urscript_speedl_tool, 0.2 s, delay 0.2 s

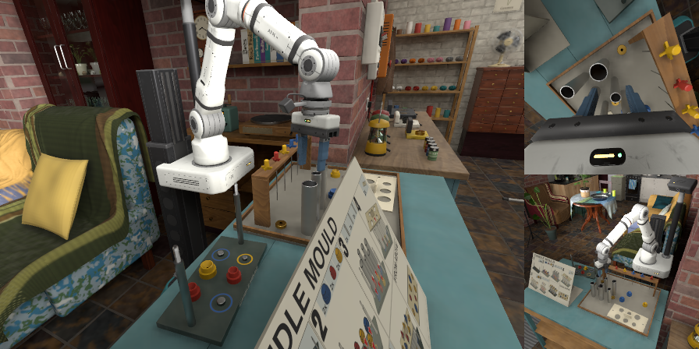R 113 230 605, -5 100 -4, -63 0 78, 51. Base. Camera 416, -2 39 92, 100 5 0

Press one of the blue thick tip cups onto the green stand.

speedl(in_tool([-0.234, 0.069, 0.014, 0.00, -0.08, 0.07]), a=5)
rq_move(137)
set_base([0.000, 0.000, 0.00])
